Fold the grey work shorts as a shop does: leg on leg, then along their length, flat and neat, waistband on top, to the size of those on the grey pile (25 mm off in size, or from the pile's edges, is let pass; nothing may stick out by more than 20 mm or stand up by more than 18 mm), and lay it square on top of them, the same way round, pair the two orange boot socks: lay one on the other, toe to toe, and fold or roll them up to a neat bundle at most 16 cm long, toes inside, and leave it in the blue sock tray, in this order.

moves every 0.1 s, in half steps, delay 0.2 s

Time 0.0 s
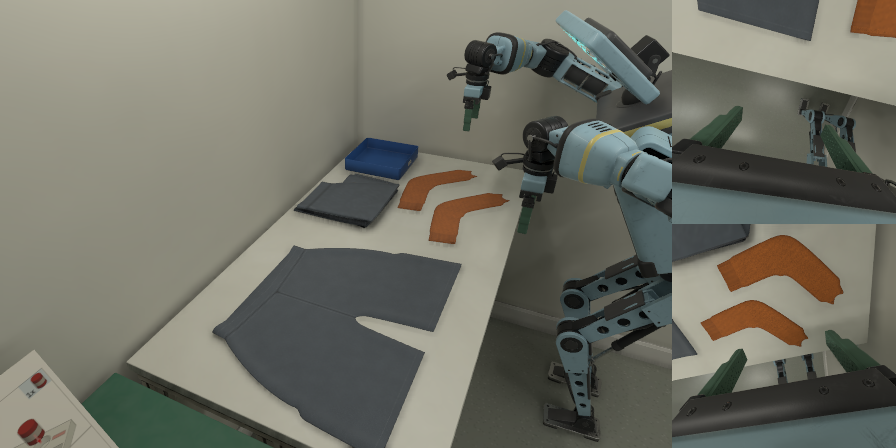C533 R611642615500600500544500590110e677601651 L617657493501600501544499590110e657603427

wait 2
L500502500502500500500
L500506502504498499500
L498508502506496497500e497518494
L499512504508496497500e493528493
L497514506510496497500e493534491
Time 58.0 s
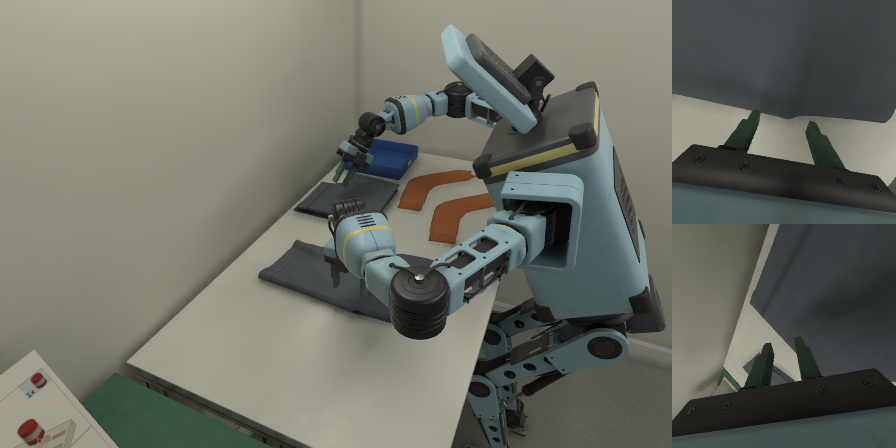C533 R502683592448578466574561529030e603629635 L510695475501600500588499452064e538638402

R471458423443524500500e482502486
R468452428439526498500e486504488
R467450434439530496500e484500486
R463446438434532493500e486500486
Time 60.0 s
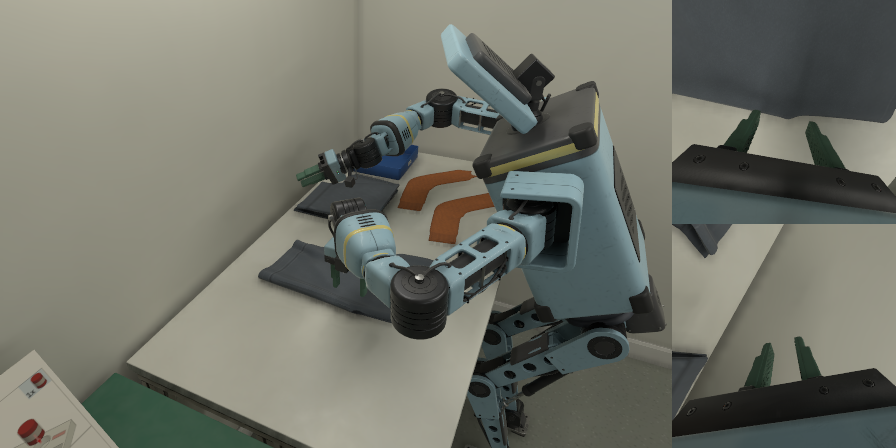C533 R475666562409541494465416458030e584628613 L510695475501600500588499452064e538638402

R552544451460536459500e484492468
R559542446464534456500e483494466
R565540443468532456500e486496468
R573538444474530457500e486496468
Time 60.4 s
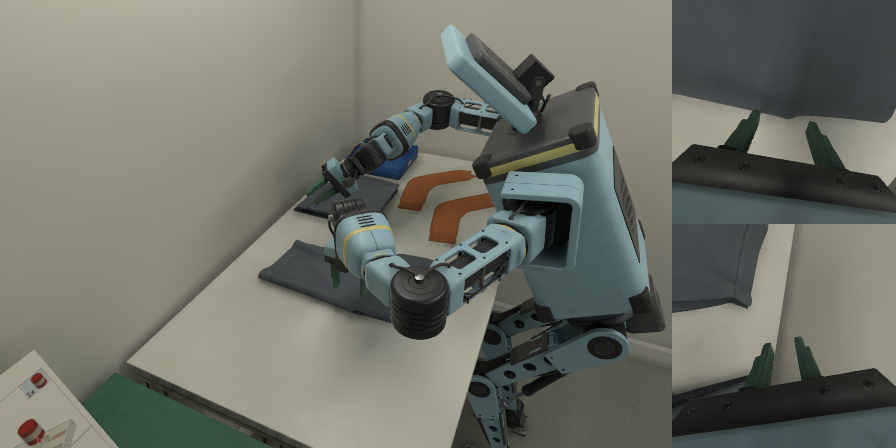C533 R486675552425566500434425498030e581627606 L510695475501600500588499452064e538638402

R577532445478528457500e488494469
R582526447482526456500e488498469
R578520451486522459500e490498473
R578516453489520463500e490496473
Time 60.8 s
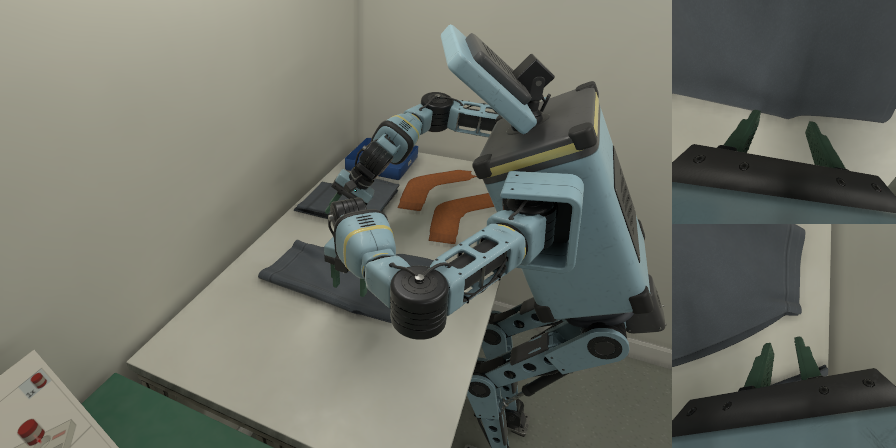C533 R503682540450587501416452526030e578627599 L510695475501600501588499452064e538638402

R575510458491516465500e493498479
R572506464495514466500e493502479
R566504469498512468500e493498477
R561500472498510472500e496496482
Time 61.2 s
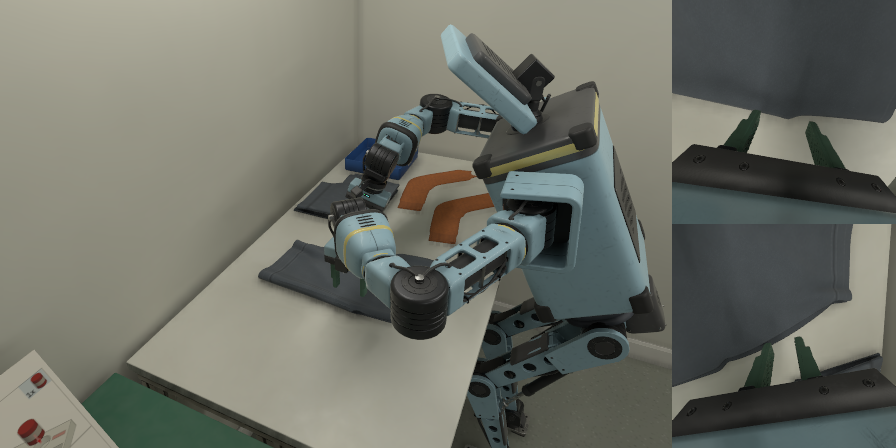C533 R519685531475597500411477539030e576626594 L510695475501600500588499452064e538638402

R553498477499508476500e496496484
R546496482499506480500
R536496485500504484500
R529498488500504488500
